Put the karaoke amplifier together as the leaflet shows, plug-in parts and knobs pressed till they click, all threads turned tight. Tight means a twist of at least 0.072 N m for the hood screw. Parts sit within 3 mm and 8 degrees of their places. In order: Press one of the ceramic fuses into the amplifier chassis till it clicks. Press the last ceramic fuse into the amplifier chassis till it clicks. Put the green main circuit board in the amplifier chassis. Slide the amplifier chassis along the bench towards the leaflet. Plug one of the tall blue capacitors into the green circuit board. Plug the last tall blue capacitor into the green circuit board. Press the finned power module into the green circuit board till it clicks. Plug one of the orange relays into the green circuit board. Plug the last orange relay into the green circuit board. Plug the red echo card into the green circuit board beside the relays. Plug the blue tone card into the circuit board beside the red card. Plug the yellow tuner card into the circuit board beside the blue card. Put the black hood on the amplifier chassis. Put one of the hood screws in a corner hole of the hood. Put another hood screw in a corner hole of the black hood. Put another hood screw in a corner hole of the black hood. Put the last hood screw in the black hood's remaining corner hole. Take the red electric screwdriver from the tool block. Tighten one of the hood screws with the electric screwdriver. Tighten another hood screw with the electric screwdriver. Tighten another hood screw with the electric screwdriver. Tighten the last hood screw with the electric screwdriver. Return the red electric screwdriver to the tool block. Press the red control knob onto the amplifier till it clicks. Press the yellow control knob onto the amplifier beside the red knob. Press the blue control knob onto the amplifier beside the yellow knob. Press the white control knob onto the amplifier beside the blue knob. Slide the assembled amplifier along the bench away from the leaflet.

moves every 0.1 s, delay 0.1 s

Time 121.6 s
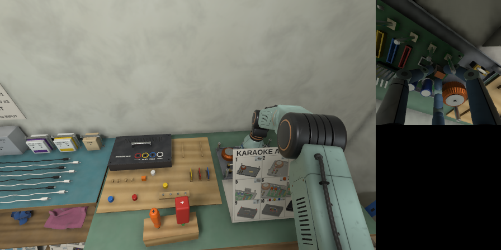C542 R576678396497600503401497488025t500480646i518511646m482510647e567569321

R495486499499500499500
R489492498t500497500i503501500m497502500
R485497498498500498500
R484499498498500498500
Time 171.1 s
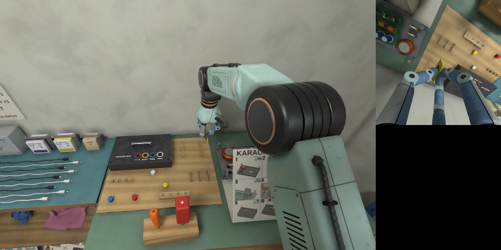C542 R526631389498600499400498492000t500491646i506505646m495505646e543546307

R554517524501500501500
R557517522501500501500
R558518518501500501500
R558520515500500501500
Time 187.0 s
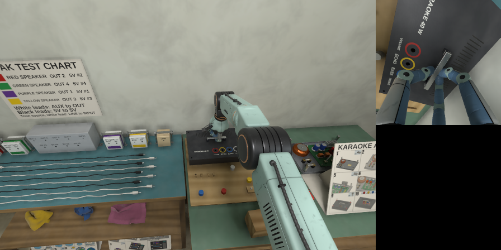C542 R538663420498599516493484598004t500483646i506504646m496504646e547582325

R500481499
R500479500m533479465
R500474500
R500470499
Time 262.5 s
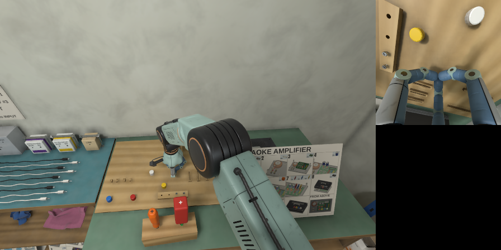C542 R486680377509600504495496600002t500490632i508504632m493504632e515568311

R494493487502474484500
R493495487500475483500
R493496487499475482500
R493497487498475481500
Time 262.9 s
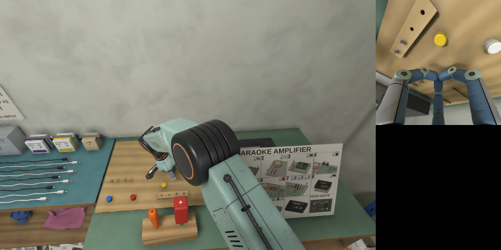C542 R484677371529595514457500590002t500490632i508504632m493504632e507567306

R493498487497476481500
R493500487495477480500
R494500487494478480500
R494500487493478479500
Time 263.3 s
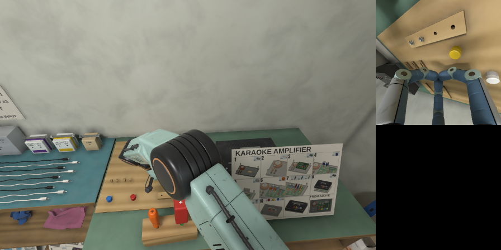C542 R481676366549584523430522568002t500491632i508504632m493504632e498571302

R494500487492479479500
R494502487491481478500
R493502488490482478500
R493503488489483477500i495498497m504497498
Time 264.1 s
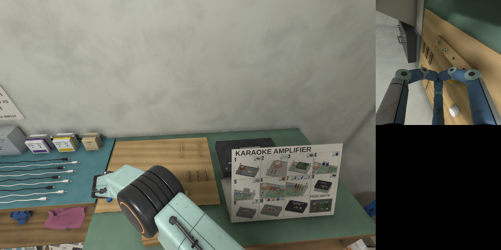C542 R477677355578550537442581510002t500490632i508505632m493504633e483591293

R495508488486490477500
R497509491490493482500
R498508495494496489500
R499505497497498494500
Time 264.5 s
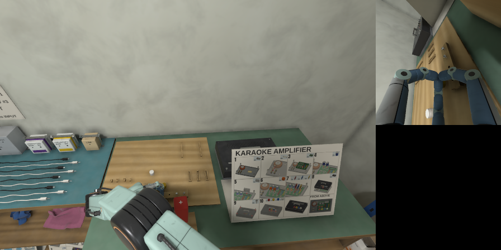C542 R475680350585532541471595488002t500490632i508505633m493504633e479604289

R500502499499499498500
R500501500
hold
hold
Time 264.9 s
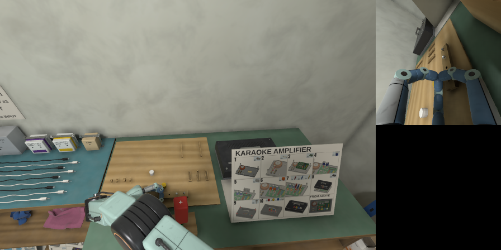C542 R475680350586531542472595486002t500490632i508505633m493504633e479606289

R500503500
R500505500
R500506500
R499505500
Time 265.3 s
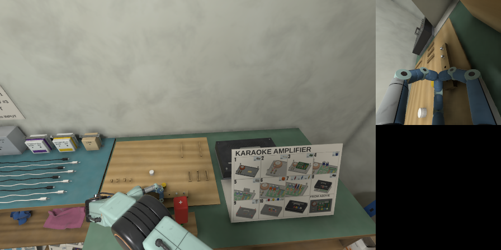C542 R475682350586531541472595487002t500490632i508505633m493504633e479608289

R500504500
R500504500
R500504500i495497496m504498497
R500504500
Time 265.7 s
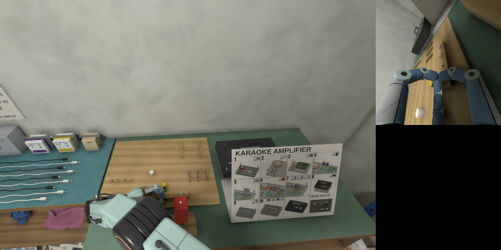C541 R475683350586531542472595487002t500490632i508504632m492503632e479609289

R500504500
hold
hold
Rt500503499i496500498m503501499
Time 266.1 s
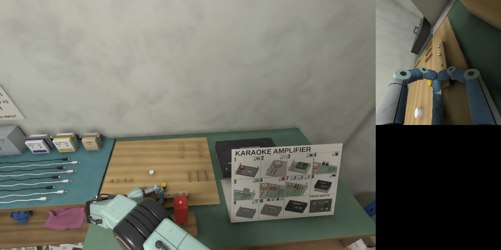C541 R475684350586531542472595487002t500489633i508502632m492501632e479610289

Rt500501499i499500499m501500499
Rt500499500i501501500m499501500
Rt500499500m499501500
hold
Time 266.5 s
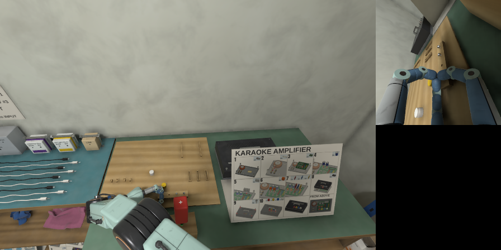C541 R475684350586531541472595487005t500487633i509502632m491500632e479610289

hold
Rt500498499i502503500m498504500
Ri503504500
Ri503504501m498505501
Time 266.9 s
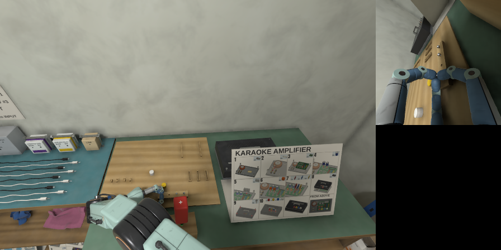C541 R475684350586531542472595487006t500486633i509502631m490500631e479610289

R500501500t500501500i503504502m498505502
Rt500501500i502504502
Rm499505502
R500501500
R500494500
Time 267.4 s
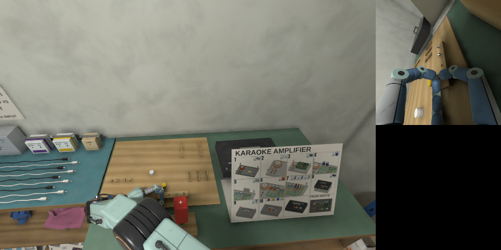C541 R475684350586531542472595487009t500486633i512504631m488502632e479609289

R500487500i500503502
R500484500i500501501m499503500
R500484500m499500500
R500490500i499500499m500500499
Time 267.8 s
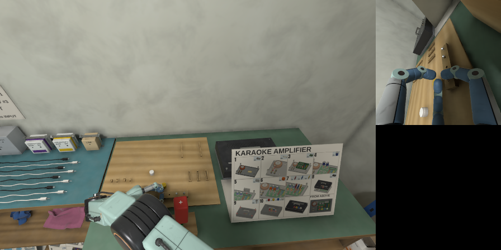C542 R475678350585531542472595487012t500486633i512507633m488507633e479603289

Rm501500500
hold
hold
R500489500
R500478500500500501500t500496500i503502500m497502500
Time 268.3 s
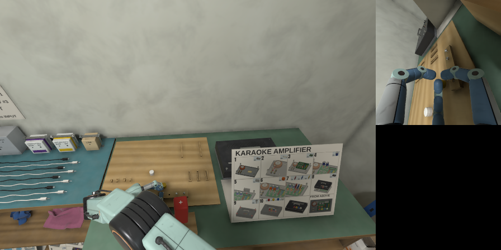C542 R475676350586531542472595486011t500486633i512507632m488507633e479600289

R500474500502502507500
R500476499503504513500t500497500m497502500
R500479500504506520500
R500482501506509527500
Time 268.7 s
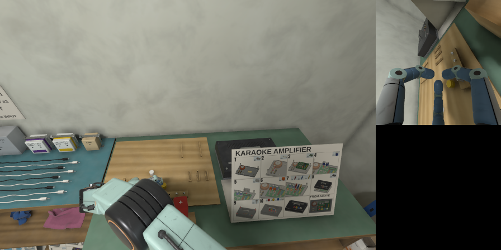C542 R475666350582541540459591491018t500482633i514508632m485508633e482583290

R501486501506514533500
R501490500505517535500
R501493500504520536500
R501497500502522535500
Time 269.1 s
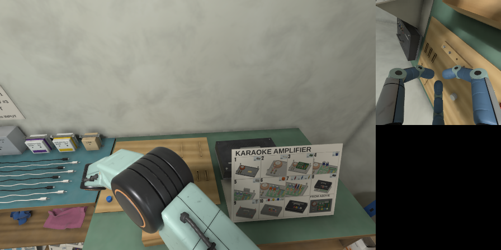C542 R474661350561574530421561511019t500482633i515509632m485509633e494560291

R501502501499524534500
R501506502496525533500
R501511501494524530500
R501515501493522526500
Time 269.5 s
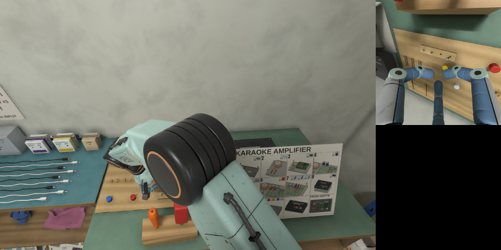C542 R473663350525596512411518542019t500482633i515509632m485509633e508549295

R500519501494517519500
R500522501495512513500
R501524500496506508500
R501521500498502503500
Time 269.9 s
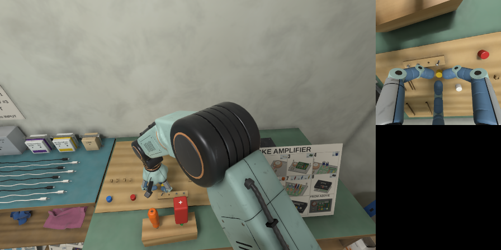C542 R473672350502600501421501562019t500482633i515509632m485509633e513551300

R500512500
hold
hold
hold
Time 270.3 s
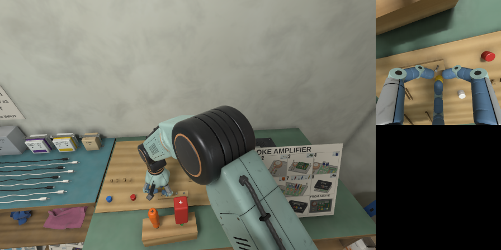C542 R473676350500600500422500562019t500482633i515509632m485509633e512553301

R500491500
R500482500
R500482500500497500500
R500487500500494500500
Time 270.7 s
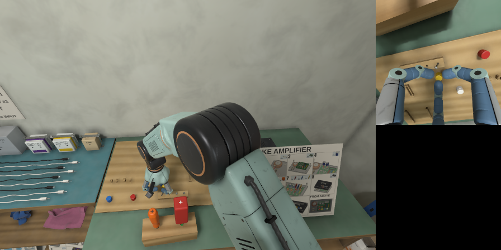C541 R473671350500600500421500561019t500482633i515509632m485509633e513550299

R500492501500487500500
R500495501500480500500
R500497501500471500500
R500498502500465500500
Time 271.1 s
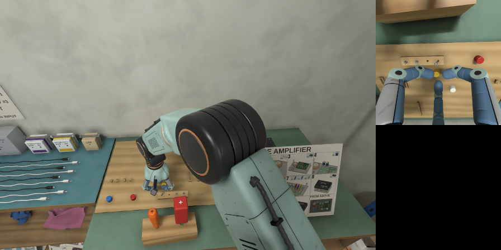C542 R473668350500600500406500534019t500482633i515509632m485509633e514548298

R500500502499462500500
R500502502499460500500
R501504502500460500500
R501505501500461500500
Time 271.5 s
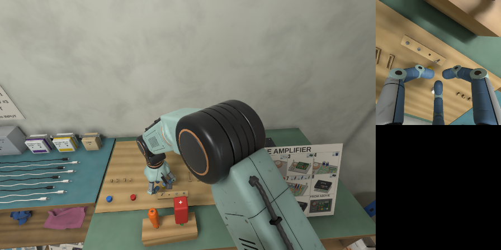C542 R473669351500600500405500469019t500482633i515509632m485509633e514549299

R500506501500461500500
R500508502500462501500
R500511501500468500500
R500512501500474500500
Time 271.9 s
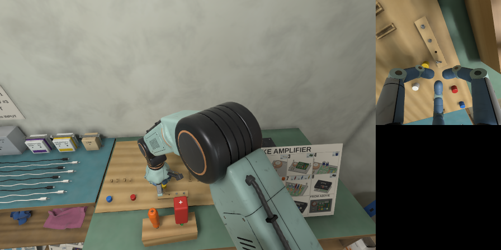C542 R473672352500600500430500429019t500482633i515509632m485509633e513552300

R500513501500482500500
R500513501500490500500
R500507500500495500500
hold
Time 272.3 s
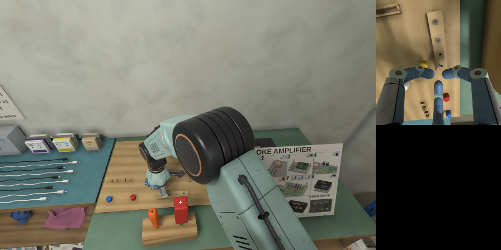C542 R473677352500600500445500416019t500482633i515509632m485509633e512555302

R500500500
hold
R500500500500504500500
R500500500500521500500
R500500500500540500500
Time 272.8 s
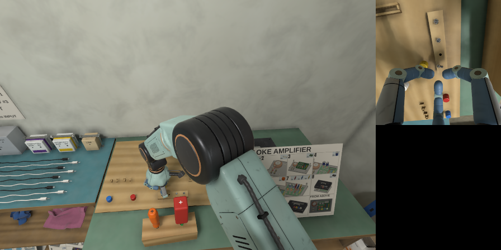C542 R473677352500600500440500420019t500482633i515509632m485509633e512555302

R500500500500548500500
R500500500501548500500
R500500500501549500500
R500500500500550500500
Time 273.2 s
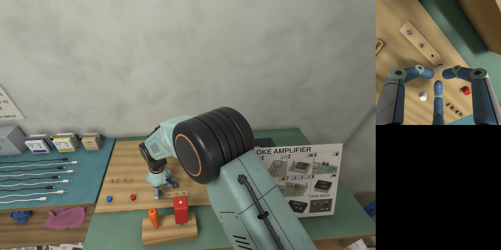C542 R473677352500600500402500479019t500482633i515509632m485509633e512554302

R500500500500549500500
R500500500500549500500
R500500500500550500500
R500500500500549500500
